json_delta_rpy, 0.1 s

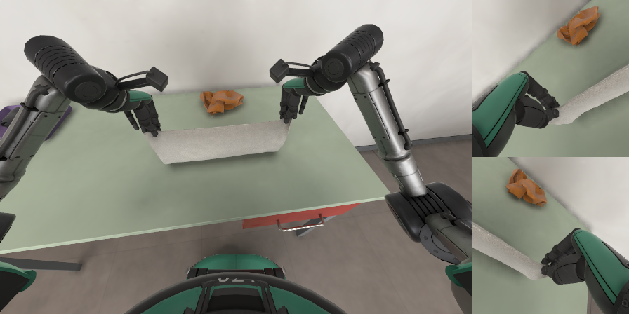R 501 -144 996, -1 0 -100, 99 14 -1, 0, tips 16 37 125, 22 51 126, 3 50 126, -12 47 122, -28 49 110. L 450 220 993, -2 0 -100, -99 -14 2, 0, tips 15 -38 125, 22 -51 126, 6 -51 126, -13 -47 122, -28 -49 110. Base. Head 0 46. Camera 133 0 1288, 60 0 -80, 0 -100 0

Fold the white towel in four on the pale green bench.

{"right": {"position": {"x": -5.7, "y": -1.0, "z": -5.8}, "rotation": {"roll": -0.3, "pitch": 1.4, "yaw": 0.0}}, "left": {"position": {"x": -6.5, "y": -0.9, "z": -5.7}, "rotation": {"roll": -0.3, "pitch": 1.4, "yaw": 0.0}}}
